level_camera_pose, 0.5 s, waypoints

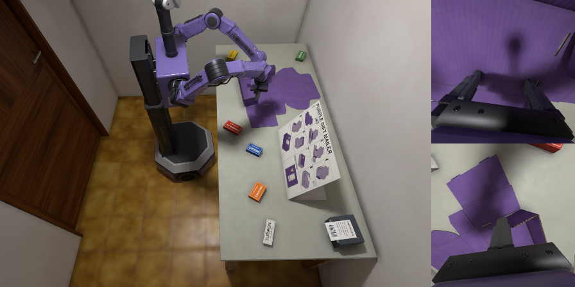R 230 1086 1004, 0 100 0, -99 0 14, 0. L 281 1176 1216, 18 98 2, -12 0 99, 94. Base. Camera 1193, -1 85 53, 100 1 0
R558771501500600500401500514000 L570794554518598502488500599094 B500500500

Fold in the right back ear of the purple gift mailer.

R574771497500600500416500553000 L570798554517599502488500599094
